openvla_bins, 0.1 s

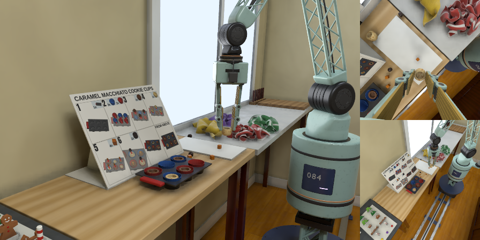R 185 15 1218, -2 97 23, 100 0 7, 38. Base. Camera 397, 2 -98 -21

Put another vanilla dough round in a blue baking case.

112 131 113 128 128 128 49 128 128 128
